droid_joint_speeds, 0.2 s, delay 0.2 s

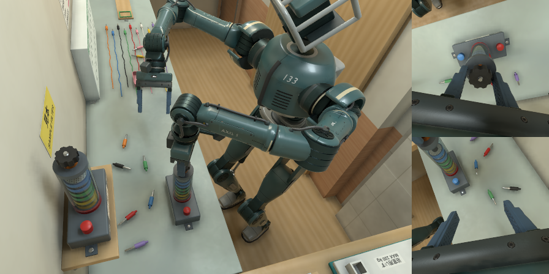R joints 111 53 -100 105 -72 57 -8, 507 -133 202, 31 51 -80, 85 -52 0, 80. L joints 111 22 -100 73 109 -94 6, 533 107 200, 0 1 -100, 70 71 1, 45. Torso joints 365. Base. Camera 788 509 856, -42 -52 -74, -84 54 9

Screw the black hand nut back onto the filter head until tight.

[0.00, -0.01, 0.00, 0.00, 0.00, 0.00, 0.00, 0.28, 0.07, -0.02, -0.10, -0.01, 0.09, 0.05, 2.10, 0.60, -0.001, 0.000, 0.000, 0.00]
